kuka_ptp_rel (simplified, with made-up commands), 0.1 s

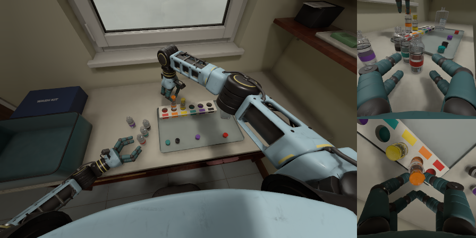R joints 80 0 -79 41 75 -89 -92, 595 -36 129, 0 1 -100, -66 75 0, 18, tips 19 -17 130, 19 17 131, -19 5 127, -19 -5 127. L joints -28 58 -20 108 -12 31 133, 373 173 44, 57 -81 -16, -82 -58 1, 53, tips 18 35 131, 19 -34 131, -19 -34 131, -19 34 131. Torso joints 696. Base. Head -8 56. Camera 124 -8 604, 55 -8 -83, -14 -99 0

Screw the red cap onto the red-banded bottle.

R: GRIP(3.0)
L: GRIP(52.3)
